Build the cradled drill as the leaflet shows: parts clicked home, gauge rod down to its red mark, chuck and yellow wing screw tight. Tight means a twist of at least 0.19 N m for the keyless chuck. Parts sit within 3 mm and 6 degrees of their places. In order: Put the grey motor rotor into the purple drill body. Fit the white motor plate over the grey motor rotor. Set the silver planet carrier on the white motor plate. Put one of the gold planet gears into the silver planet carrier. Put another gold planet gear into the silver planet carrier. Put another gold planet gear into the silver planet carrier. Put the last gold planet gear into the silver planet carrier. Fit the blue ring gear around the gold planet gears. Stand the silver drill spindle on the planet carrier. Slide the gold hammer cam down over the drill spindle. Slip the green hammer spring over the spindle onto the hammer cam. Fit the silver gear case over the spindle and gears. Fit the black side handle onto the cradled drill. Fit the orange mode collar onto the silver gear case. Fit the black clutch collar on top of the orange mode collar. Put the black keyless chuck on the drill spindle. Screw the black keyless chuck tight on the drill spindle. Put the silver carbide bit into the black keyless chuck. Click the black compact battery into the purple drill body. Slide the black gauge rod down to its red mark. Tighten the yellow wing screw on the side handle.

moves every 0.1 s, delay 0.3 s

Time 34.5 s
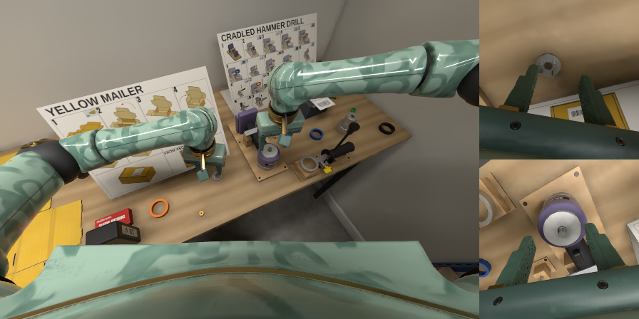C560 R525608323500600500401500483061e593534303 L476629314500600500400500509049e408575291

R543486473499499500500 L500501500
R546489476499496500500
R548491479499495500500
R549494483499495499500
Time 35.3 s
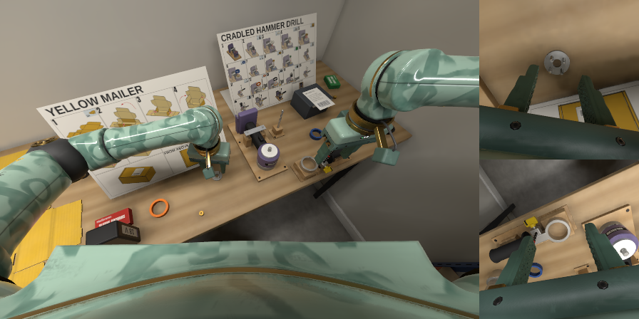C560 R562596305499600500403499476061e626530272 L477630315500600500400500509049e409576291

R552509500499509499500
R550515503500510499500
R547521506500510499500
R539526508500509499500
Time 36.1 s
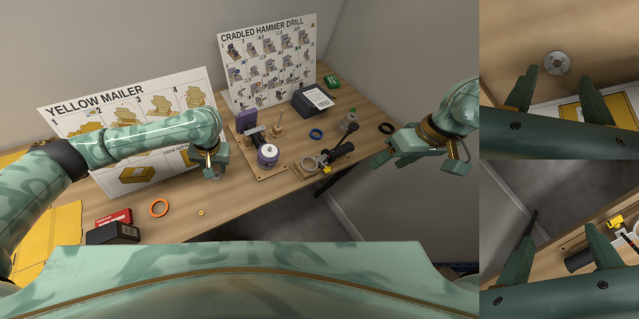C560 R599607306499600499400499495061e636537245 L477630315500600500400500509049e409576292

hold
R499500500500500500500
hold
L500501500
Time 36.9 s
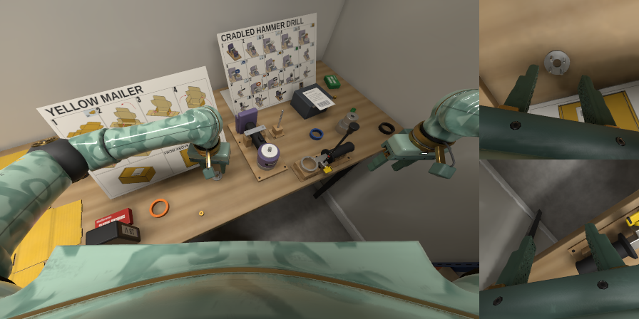C560 R603614308500600500400500499061e636538246 L477631315500600500400500509049e409577291

L500514499
L500510499
L500506499
L500502500
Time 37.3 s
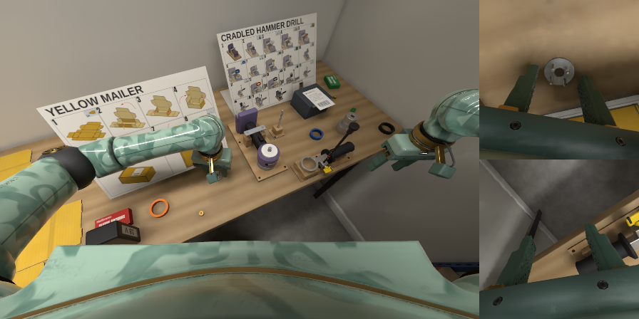C560 R603614308500600500400500499061e636538246 L478639315500600500400500509049e411581289

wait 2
L500499500
L500499500500500500460e500503498
L500499499500500500460
L500499499500500500464
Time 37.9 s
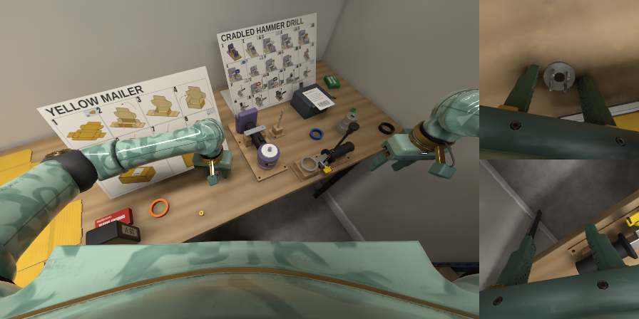C560 R603614308500600500400500499061e636538246 L478640315499600500400500509049e411582289

hold
L500497500
L501488500
L504477501500502500500
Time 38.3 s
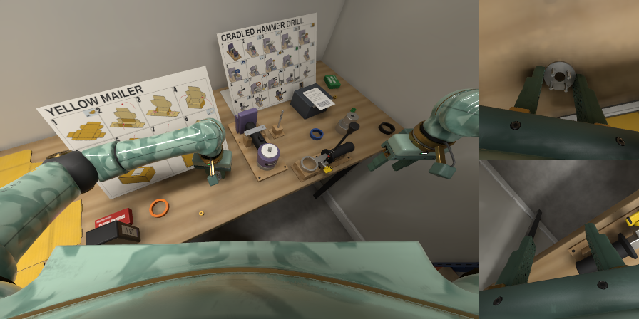C560 R603614308500600500400500499061e636538246 L478640315499600500400499509036e411582288

L515468504500505500500
L527463507500507500500
L536463510500508500500
L540466511500508500500
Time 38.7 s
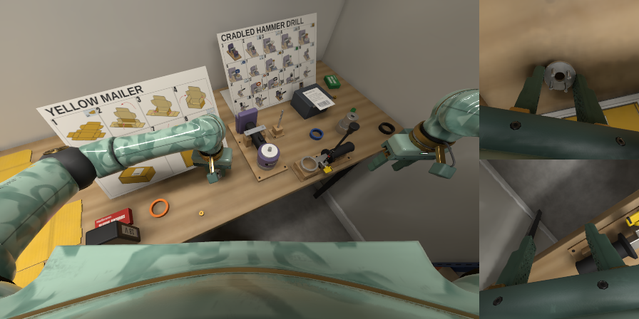C560 R603614308500600500400500499061e636538246 L480633315500600500401500511036e413578292

L542468512500508500500e542481517
L543470512500508500500e544482513
L545473512500508499500e546482510
L546477512501508499500e547484505
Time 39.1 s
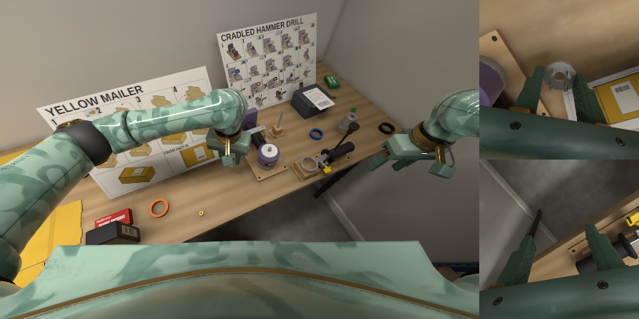C560 R603614308500600500400500499061e636538246 L495618320499600500403499523036e429568302

L541488511501507499500e545491500
L533499509501506499500
L519509506501504499500
L508513503501502500500
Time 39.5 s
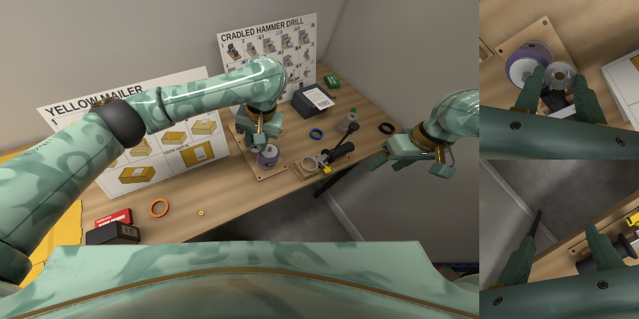C560 R603614308500600500400500499061e636538246 L515607325499600499406500534036e449561304

L501510501
L499503500
L499500499500500499500
hold
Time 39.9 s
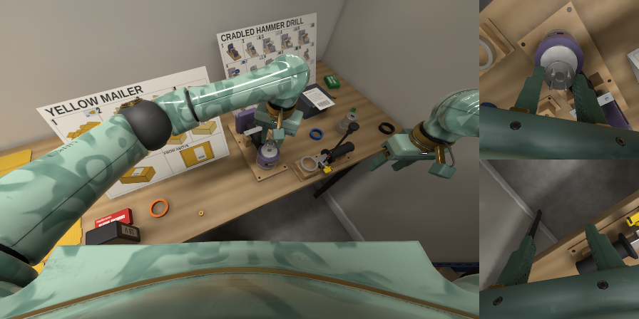C560 R603614308500600500400500499061e636538246 L522611328499600500408499539036e455563302

hold
hold
L500502500
L500504500
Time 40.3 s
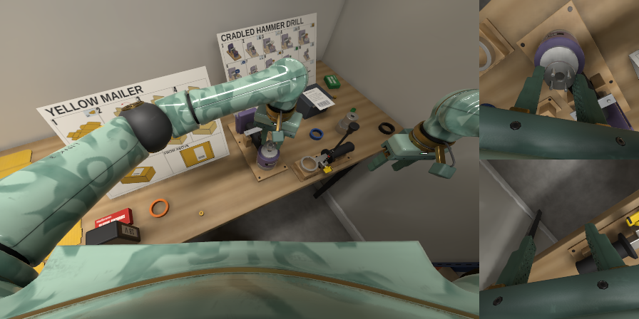C560 R603614308500600500400500499061e636538246 L522611327500600500408500539036e455564302

L500504499
L500504499500499500500
L500504500
L500504500
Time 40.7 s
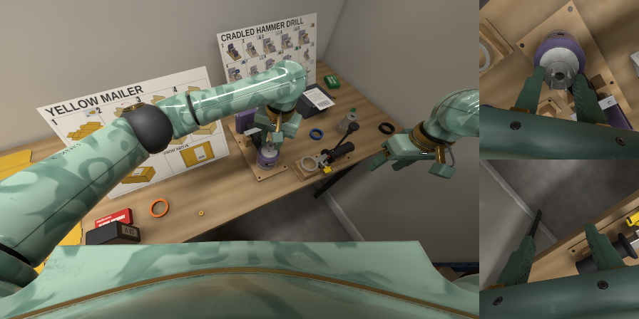C560 R603614308500600500400500499061e636538246 L522613327500600500408500539036e455564302

L500504499
L499505499
L499505500
L500505500
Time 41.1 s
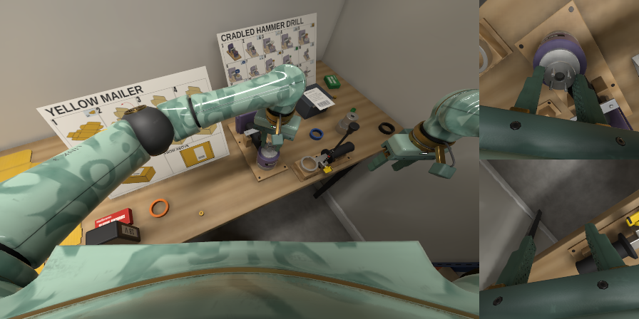C560 R603614308500600500400500499061e636538246 L522615327500600500408500538036e455565301

L500504500
L500504499500500500510
L500502500500500500509
L500500500
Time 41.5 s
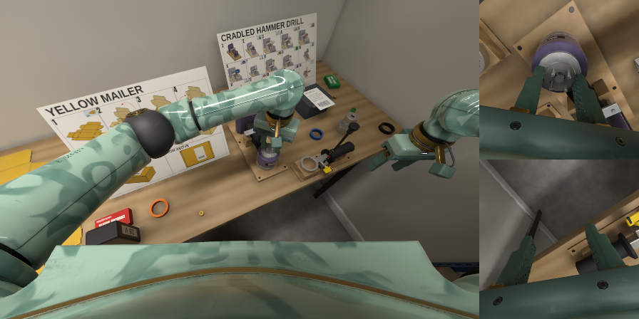C560 R603614308500600500400500499061e636538246 L522617327500600500408500538036e455567301

hold
hold
hold
L499488499
L498477498500501500500
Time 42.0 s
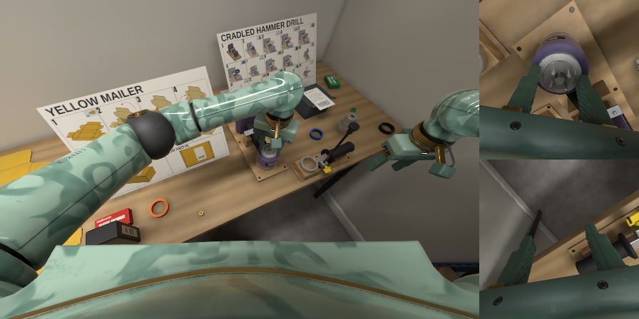C560 R603614308500600500400500499061e636538246 L522618327500600500408500538045e455567301

L491475492500503500500
L482480485500505500480
L471490476499508501500e467501504
L463500469499509501500
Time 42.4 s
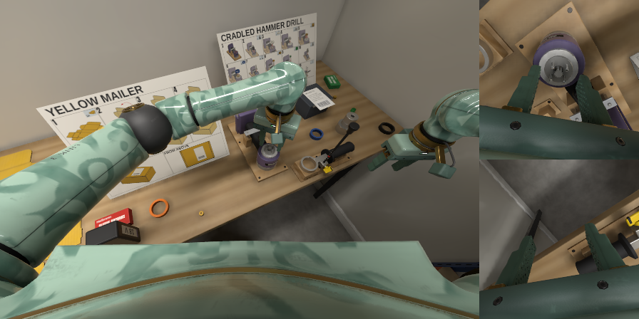C560 R603614308500600500400500499061e636538246 L522612327500600500408500539045e454564302

L460509465499509500500
L460513465499509500500
L460516465499510501500e460516489
L461517466500510501500e462517486
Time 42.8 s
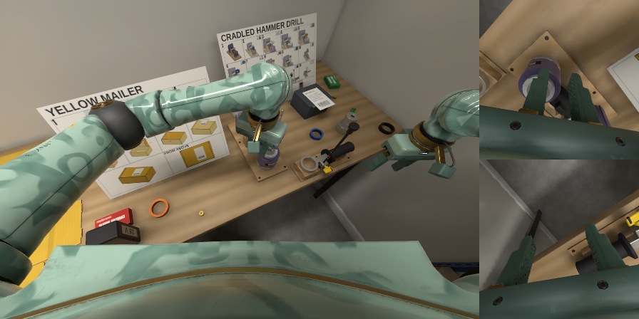C560 R603614308500600500400500499061e636538246 L507609314500600500414500551025e436565304

L461518466499509501500e462517483
L462519467499509501500
L462521467499509500500
L463522468499509500500
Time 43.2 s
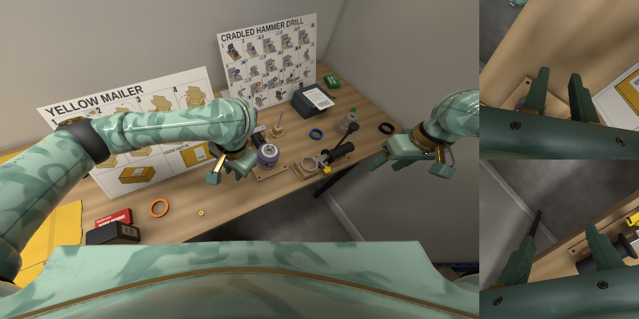C560 R603614308500600500400500499061e636538246 L490616300500600500422500563025e419572298

L467523471500509500500
L472523475500508501500e472518468
L481519482500506501500
L490513490
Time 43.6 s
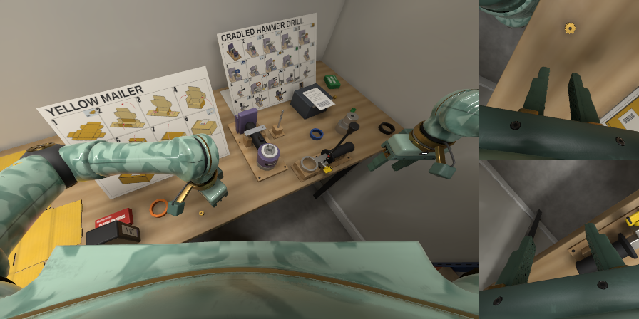C560 R603614308500600500400500499061e636538246 L475626287500600500431500573025e403579286

L496507497500501500500
hold
hold
hold
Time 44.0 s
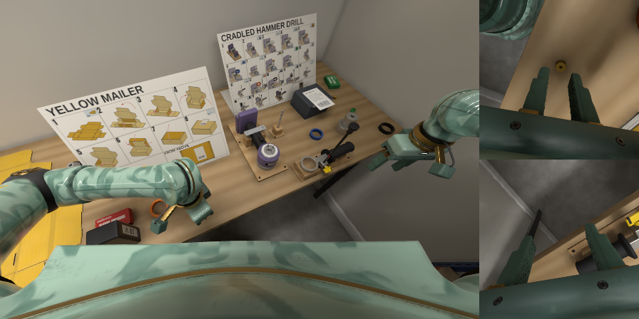C560 R603614308500600500400500499061e636538246 L469632282500600500436499576025e397584278

L501507501
L503514503
L502516503
L501514501
L500512500
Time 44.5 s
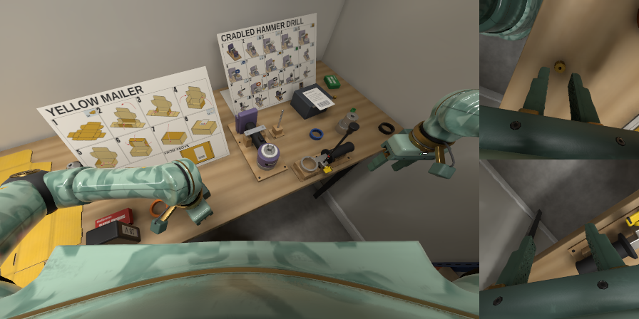C560 R603614308500600500400500499061e636538246 L469634282500600500436500577025e398585277

L500509499
L500505500
hold
hold
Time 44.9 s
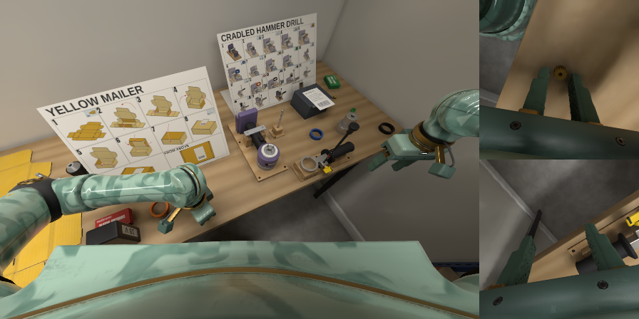C560 R603614308500600500400500499061e636538246 L470640283500600500436500577025e398588274

L500500500
L499499500499500500475
hold
L500499500
hold
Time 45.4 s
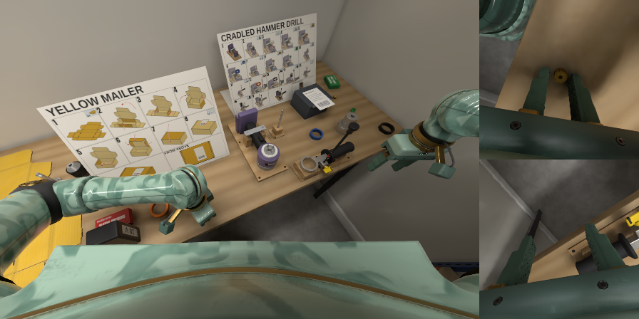C560 R603614308500600500400500499061e636538246 L470640283499600500436500577020e398588274

L500497500
L500489500
L503480502501501500500
L513473510500503500500
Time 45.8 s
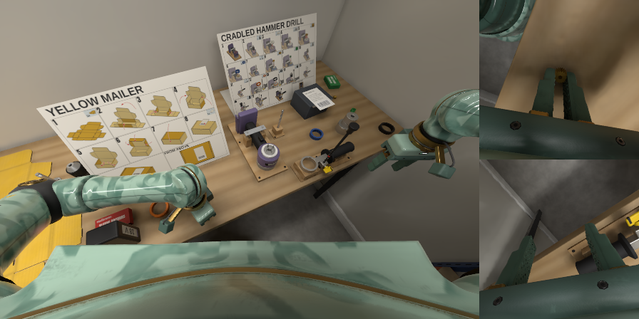C560 R603614308500600500400500499061e636538246 L470640283500600500436500577012e398588274

L524470520500504500500
R501500500 L532471526500505500500e533485534
L535473529500505500500e537485531
L537475530500505500500e538484528
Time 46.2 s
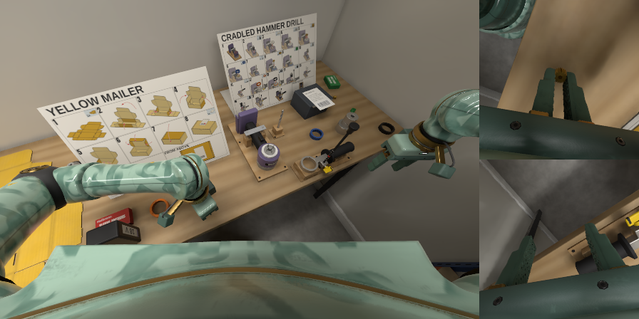C560 R603614308500600500400500499061e636538247 L474631286500600500438500578012e401584280

L538476530500505500500e539483524
L538477530500505499500e539484520
L539478532501504499500e539484516
L539480532501504500500e541485512
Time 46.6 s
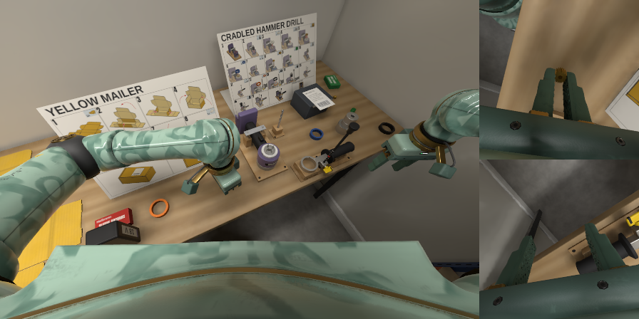C560 R603614308500600500400500499061e636538246 L491618300499600499445500583012e420575297

L539481532501505499500e542487508
L540484532501505499500e543489504
L540488533501505499500e546490501
L537495531502505499500e544494496
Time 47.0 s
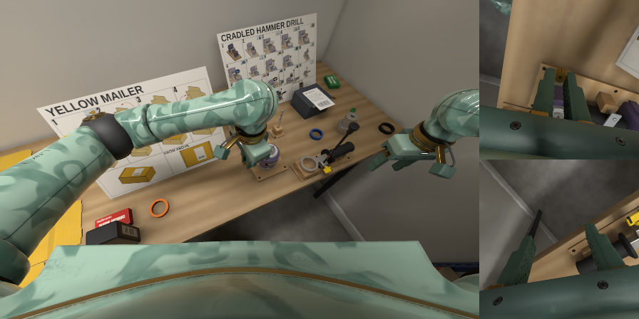C560 R603614308500600500400500499061e636538246 L506610312499600499450500586012e434570302

L531503526502504499500e540499492
L519510516
L507514507501501499500
L500510502
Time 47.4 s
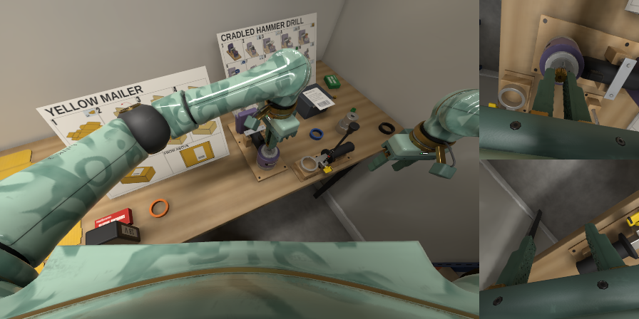C560 R603614308500600500400500499061e636538246 L524607327499600499457501590012e458564301

hold
hold
L500501500
hold
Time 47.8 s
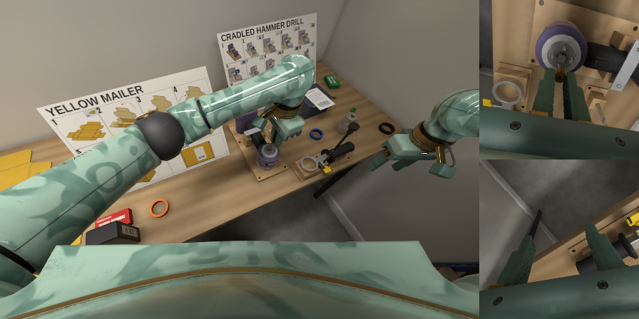C560 R603614308500600500400500499061e636538246 L526611329500600500458500591012e461566300

hold
L500501499
L500504499
L500505499
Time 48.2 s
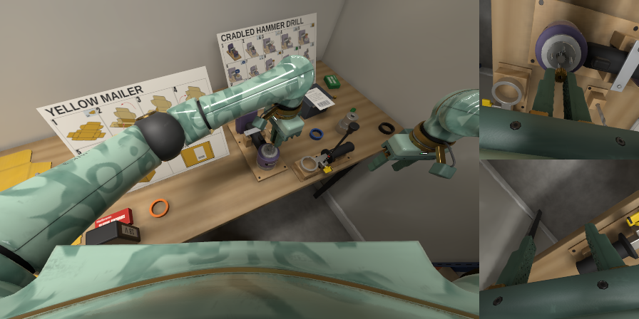C560 R603614308500600500400500499061e636538246 L526611329500600500458500591012e461567299

L500505499
L500505499
L500505500
L500505500
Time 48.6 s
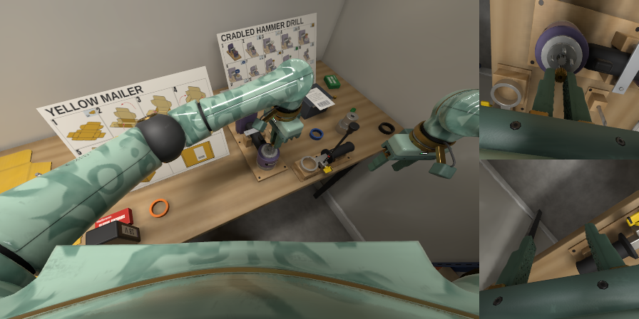C560 R603614308500600500400500499061e636538246 L526613329500600500458500591012e461568299

L500506499
L499506499
L499505500500500501510
L500502500500500501508
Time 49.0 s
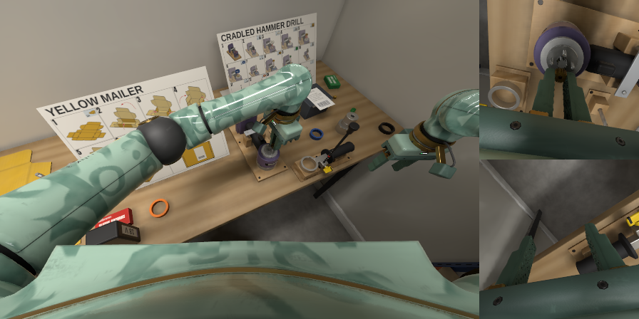C560 R603614308500600500400500499061e636538246 L526616329500600500458500591012e461569298

hold
hold
hold
hold
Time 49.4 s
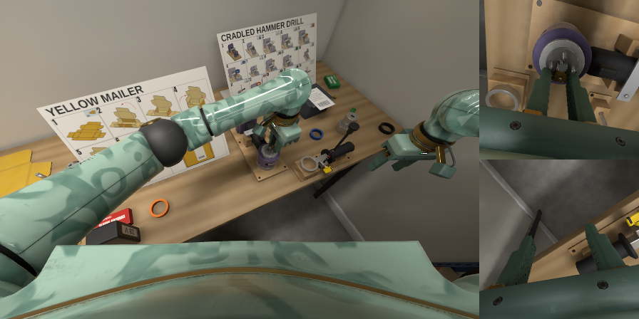C560 R603614308500600500400500499061e636538246 L526617329499600500458500591020e461569298

hold
R493493499 L499489500
R486485499 L497479499500498500500
R478476499 L484478495500494500500
R472470499 L470484491500490500500
R468467500 L458494489500487500500
R468467500e496488519 L451501487500485500500
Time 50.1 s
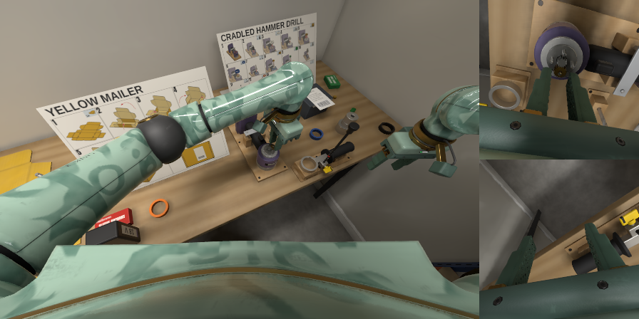C560 R599609308500600500400500499061e636537248 L525611328499600500456500590020e457567300

R472471499e495486518 L448506486499484500500e445507499
R476475498 L448507485499484500500e446507495
R483482499 L450508486499485501500e450504493
R490488500 L455506487499487501500e456501491
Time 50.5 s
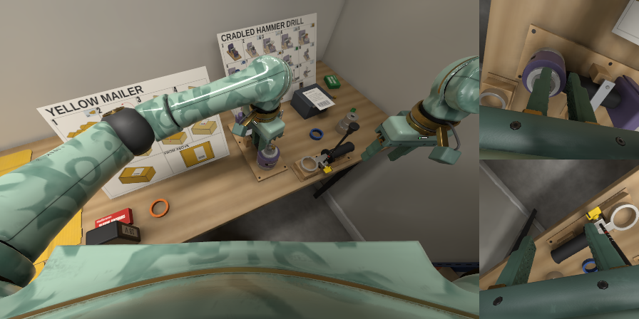C560 R586596308500600500400500499061e634533254 L507609323500600501439499579020e436568302

R495495500 L467504491499490501500e468500492
L479501494499493500500
L490501497
hold
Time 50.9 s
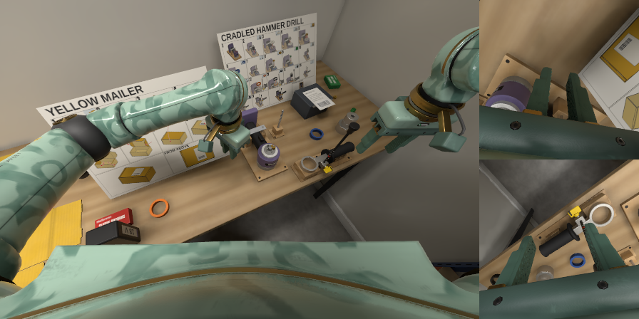C560 R579588307500600500400500499061e633530258 L487612318500600501424499565020e417569299

hold
R500499499
B500501499
B497506492
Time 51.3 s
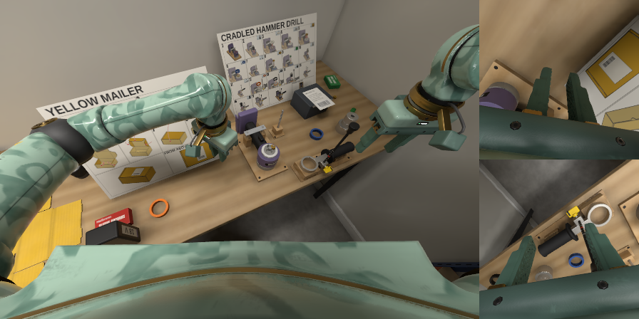C560 R579589308500600500400500499061e633530258 L483612317500600500421500562020e414569298

B491515480
B485526466
B482533457
B481536453
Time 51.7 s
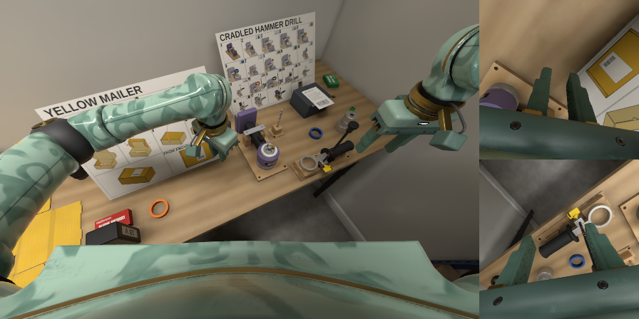C560 R579589307500600500400500499061e632530257 L483612317500600500421500562020e414569297

B481535455
B484530461
B489521473
B495510487
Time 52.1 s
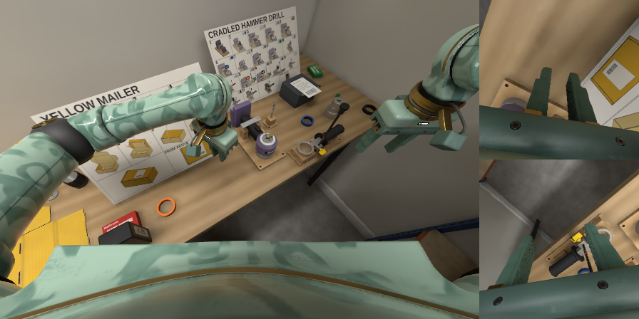C560 R579588307500600500400500499061e633530258 L483612317500600500421500562020e415569298

hold
hold
hold
hold
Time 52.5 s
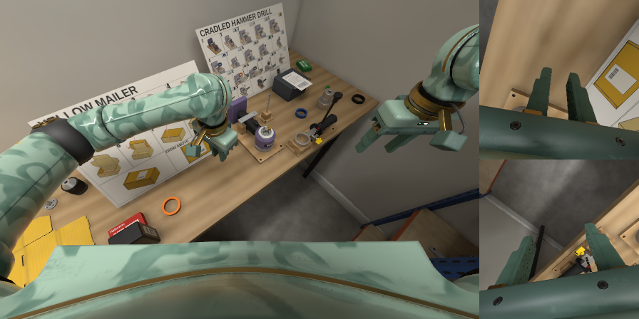C560 R579588307500600500400500499061e633530258 L483612317500600500421500562020e415569298

R499499499
hold
hold
hold
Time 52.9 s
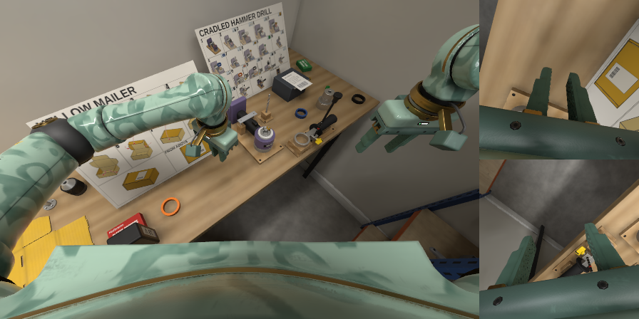C560 R579588307500600500400500499061e633530258 L483612317500600500421500562020e415569298

hold
L489495499501501500505
L477489498501502499500
L464483498501502498500
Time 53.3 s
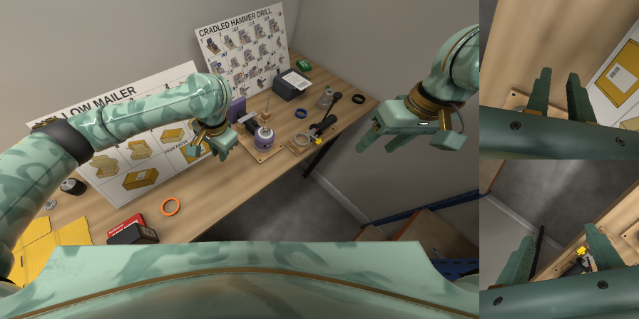C560 R579588307500600500400500499061e633530258 L483612317500600500421500562020e415569298

L455480497502502498500e458489483
L452478497502503498500e456488478
L452478497502504499500e458487475
L452478497502503499500e459485472
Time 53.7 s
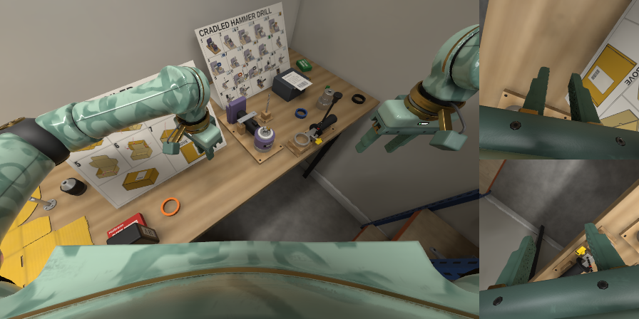C560 R579588307500600500400500499061e633530258 L469606316502600503423500564025e400565293

L451478497501503498500e461485469
L451478497501503498500
L451478497502503499500
L452479496502503499500
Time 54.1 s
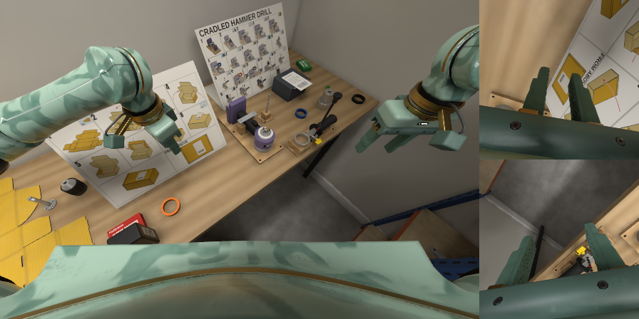C560 R579588307500600500400500499061e633530258 L448596315506600506426500568025e382559281

L452480495502503498500
L451482492502503498500
L451485488502502498500
L452489484502500498500
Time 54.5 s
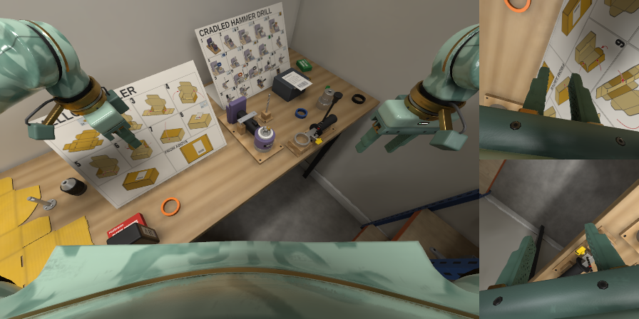C560 R579588307500600500400500499061e633530258 L427587313509599508430500571025e369551264

L453492480502498498500
L453495476502497499500
L454498474502497499500
L455499473502498498500
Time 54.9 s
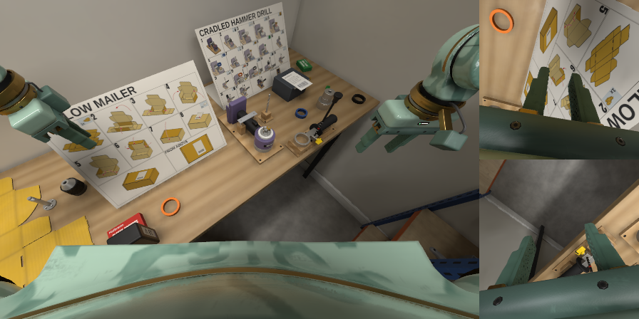C560 R579588307500600500400500499061e633530258 L406582306512599511430500571025e361538240

L455500473502498498500
L453504477503497498500
L453510485503496498500
L457520500502496498500
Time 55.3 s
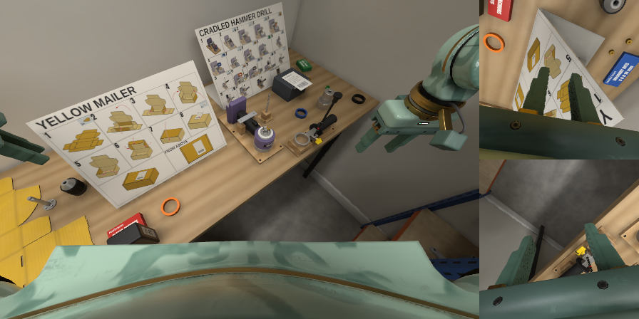C560 R579588307500600500400500499061e633530258 L386581295514598515427500569025e363519216

L464528515501496499500
L474533528501496500500
L482534536501496500500
L487535539500497500500
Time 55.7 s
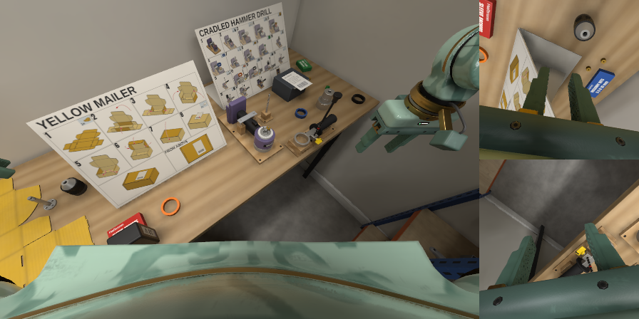C560 R579588308500600500400500499061e633530258 L369588293516597519424500565025e365518211

L489535540501497500500
L490535541501497500500
L492535541501497500500
L498535540501497500500
